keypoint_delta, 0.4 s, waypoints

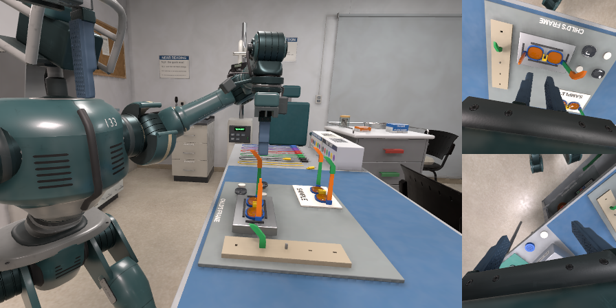R -188 -4 228, 0 100 0, 57 0 82, 110. L 75 115 558, 0 100 1, 9 -1 100, 22. Base. Camera 300, 1 23 97, 100 -3 0

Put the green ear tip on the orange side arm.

R500500500 L494555396501500498501500498 B500500500
